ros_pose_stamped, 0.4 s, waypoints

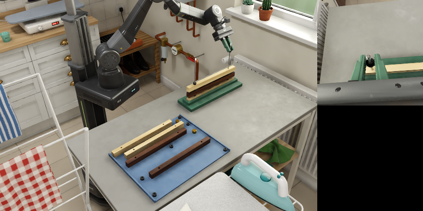R 592 437 256, 64 -21 -74, -32 -95 0, 17. Base. Camera 1261 -1156 1146, -48 64 -60, 82 57 -4
pose: {position: {x: 0.5922, y: 0.4368, z: 0.2558}, orientation: {x: 0.920, y: -0.151, z: 0.356, w: 0.058}}
gripper: {position: 0.0166}
base: {forward: 0.0000, left: 0.0000, turn_left: 0.000}

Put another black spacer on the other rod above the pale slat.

pose: {position: {x: 0.5919, y: 0.4371, z: 0.1637}, orientation: {x: 0.921, y: -0.151, z: 0.355, w: 0.057}}
gripper: {position: 0.0000}
base: {forward: -0.0002, left: 0.0003, turn_left: 0.000}
